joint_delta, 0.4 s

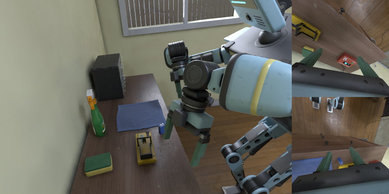R joints 101 29 -51 115 -89 100 -120, 441 -58 140, -5 41 -91, -34 85 41, 56. L joints 152 47 -110 108 -91 84 -99, 556 268 166, 31 14 -94, -39 92 1, 110. Torso joints 326. Camera 656 612 528, -5 -88 -48, -99 11 -9

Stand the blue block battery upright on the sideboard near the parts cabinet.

R640368304263449507428490 L503499494500501495501500 T501
